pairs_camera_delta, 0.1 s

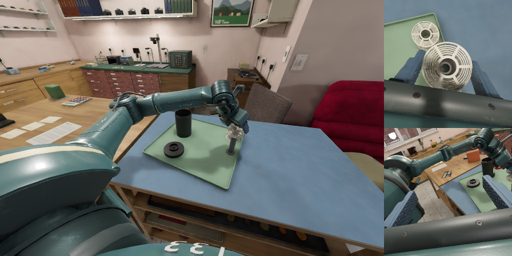R 235 75 122, -79 -30 54, 62 -39 68, 110. L 192 -11 536, 50 44 75, 56 50 -66, 74. Base. Camera 1324, 0 -81 -58

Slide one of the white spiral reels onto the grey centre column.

R: position x=+0 y=+0 z=+0 | L: position x=+0 y=+7 z=+5 rotation rx=-0.1 ry=-0.1 rz=+0.1 grip=-3 | base forward=+0 left=+0 turn_left=+0.0
